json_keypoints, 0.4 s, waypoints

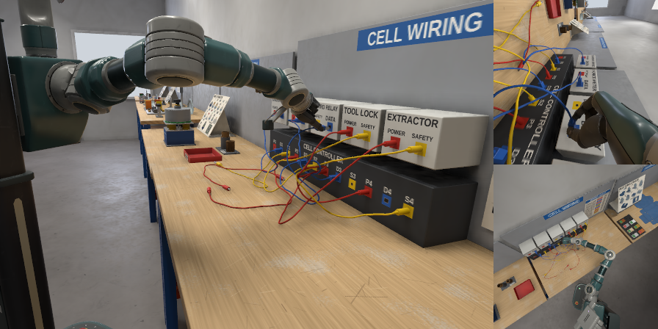R 454 -620 209, 60 -54 -60, 75 64 17, 3, tips 16 35 124, 17 60 126, 7 45 63, -10 43 55, -22 42 51. Base. Camera -490 -848 339, 87 42 -25, 44 -90 1
{"arm": {"points": [383.0, -555.7, 280.6, 445.9, -627.6, 207.1, 463.0, -612.9, 211.0], "thumb": [16.4, 34.7, 124.4], "index": [16.8, 60.2, 126.3], "middle": [6.8, 45.1, 62.8], "ring": [-10.0, 42.9, 55.2], "little": [-21.8, 41.5, 50.5]}, "base": [0.0, 0.0, 0.000]}

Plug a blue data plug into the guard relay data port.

{"arm": {"points": [382.9, -556.0, 279.8, 448.6, -627.9, 209.0, 462.5, -613.6, 210.1], "thumb": [18.8, 50.4, 119.2], "index": [18.5, 44.6, 121.0], "middle": [6.8, 45.1, 63.0], "ring": [-10.1, 43.6, 55.2], "little": [-21.3, 41.0, 51.4]}, "base": [0.0, -0.1, 0.000]}
